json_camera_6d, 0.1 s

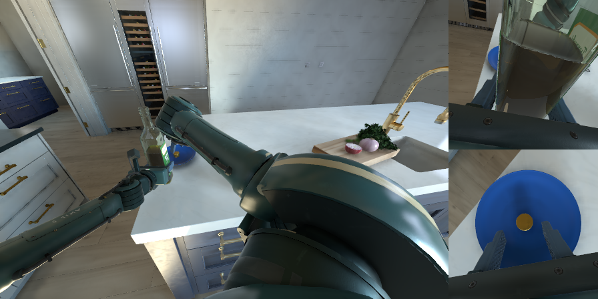R -240 -11 764, -37 66 65, 45 -49 75, 57. L -237 56 571, 0 -27 96, 100 -1 0, 62. Camera 473, 0 -84 -54
{"right": {"position": [-0.240, -0.011, 0.764], "rotation": [-0.815, -0.568, 0.113, 0.447, -0.491, 0.748], "gripper": 0.057}, "left": {"position": [-0.237, 0.056, 0.571], "rotation": [-0.005, -0.963, -0.269, 1.000, -0.005, 0.002], "gripper": 0.062}}

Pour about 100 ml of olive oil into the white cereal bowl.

{"right": {"position": [-0.223, -0.025, 0.738], "rotation": [-0.762, -0.647, -0.028, 0.400, -0.503, 0.766], "gripper": 0.097}, "left": {"position": [-0.241, 0.051, 0.567], "rotation": [-0.004, -0.963, -0.271, 1.000, -0.005, 0.002], "gripper": 0.052}}
